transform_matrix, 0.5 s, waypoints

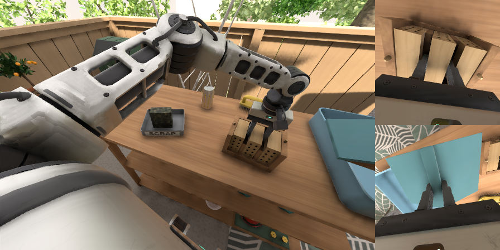R 500 -279 271, 0 0 -100, -5 100 0, 20. L 499 -12 106, 0 0 -100, -6 100 0, 40. Base. Head 33 45. Camera 109 43 464, 59 38 -71, 54 -84 0
right matrix: -0.999 -0.054 0.002 0.500 -0.054 0.999 0.002 -0.279 -0.003 0.002 -1.000 0.271; gripper: 0.020
left matrix: -0.998 -0.055 -0.003 0.499 -0.055 0.998 0.001 -0.012 0.003 0.001 -1.000 0.106; gripper: 0.040
base: 0.000 0.000 0.000
head: 0.568 0.794

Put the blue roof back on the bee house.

right matrix: -0.999 -0.054 0.004 0.500 -0.054 0.999 0.003 -0.279 -0.004 0.003 -1.000 0.272; gripper: 0.000
left matrix: -0.998 -0.055 -0.002 0.498 -0.055 0.998 0.001 -0.012 0.002 0.001 -1.000 0.119; gripper: 0.055
head: 0.566 0.792
